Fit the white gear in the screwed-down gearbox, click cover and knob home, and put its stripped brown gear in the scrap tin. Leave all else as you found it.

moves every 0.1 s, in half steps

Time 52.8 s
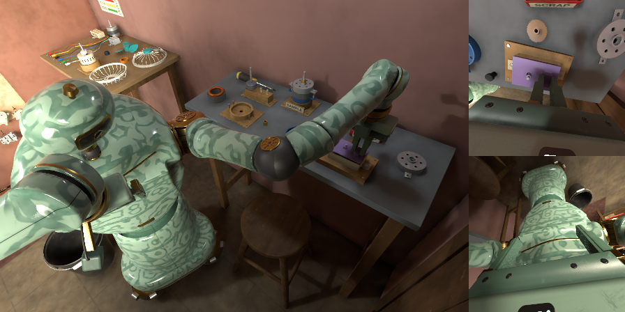C546 R427601316474586545414500449110e377574266 L571634372500600500575500433013e510594337

L500508500
L498508500
L498512500
L500516502
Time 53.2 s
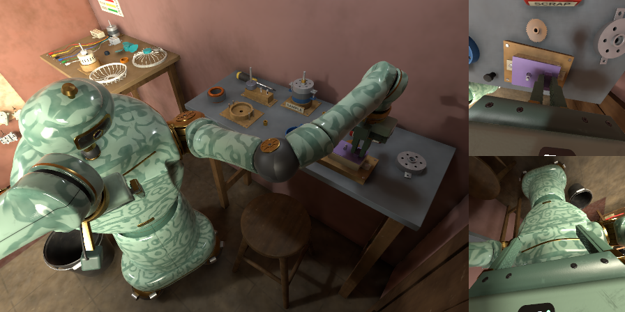C546 R427601316474586545414500449110e377574267 L571634372500600500575500433013e510595337

L500520502
hold
L500514500
L500510500
L500504500
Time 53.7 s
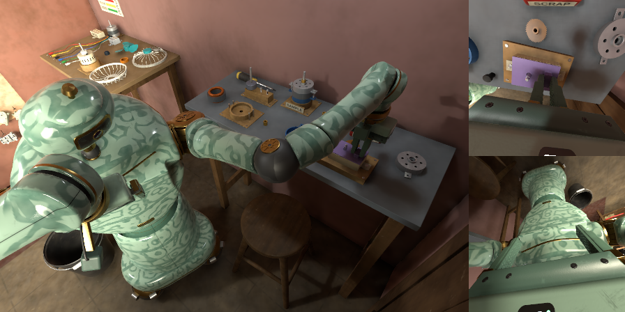C546 R427601316474586545414500449110e377574266 L571635372501600500575499433013e510595337

L500500500
L500496502
hold
hold
L498498500
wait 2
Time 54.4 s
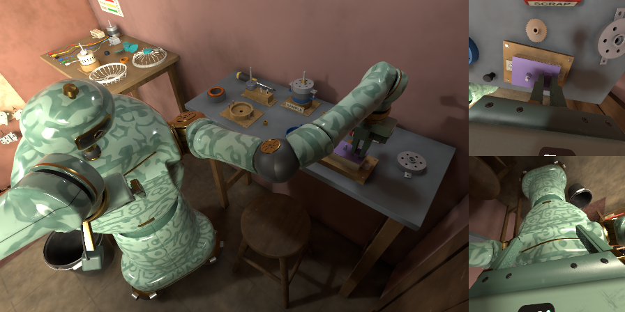C546 R427601316474586545414500449110e377574267 L571635372500600500575500433013e510595337

hold
L500498502500500500517
hold
hold
hold
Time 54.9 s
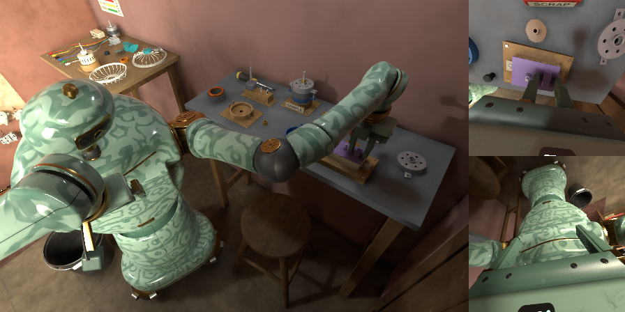C546 R427601316474586545414500449110e377574267 L571635372500600500574500433030e510595337

L498494500
L498472500
L492454505500498500504
L471462513
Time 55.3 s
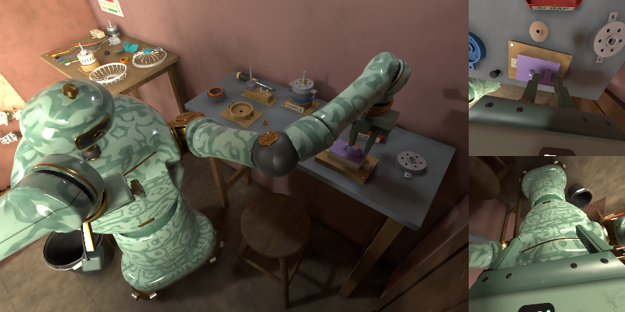C546 R427601316474586545414500449110e377574267 L571629372500600500575500434031e510591338

L448482521
L426506531
L411520538500502502500
L403532541
